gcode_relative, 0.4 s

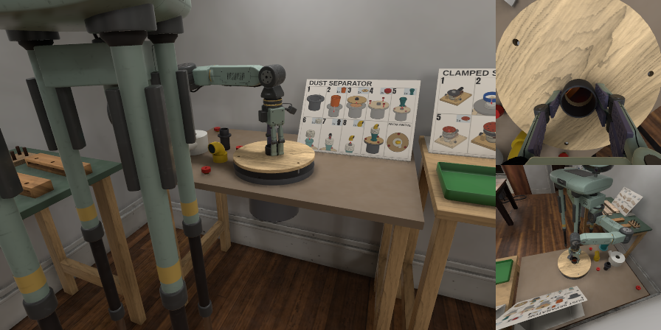R 386 -400 75, -1 0 -100, -96 -28 1, 57. Base. Camera -599 -297 437, 92 -1 -40, -3 -100 -5

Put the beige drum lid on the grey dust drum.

G91 G1 X-0.1 Y0.0 Z-10.1 A0.0 B0.0 C0.0 S47.1
